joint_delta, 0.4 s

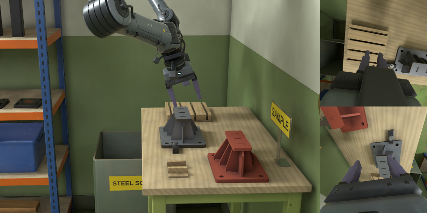R joints 7 38 -58 107 -23 -58 -2, 328 -115 185, 31 14 -94, -95 2 -31, 76. L joints 35 51 -91 101 -23 -48 107, 360 235 159, 33 0 -94, -1 -100 0, 25. Torso joints 774. Base. Camera 171 -1547 594, 4 96 -29, 100 -5 0

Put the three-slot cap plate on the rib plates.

done
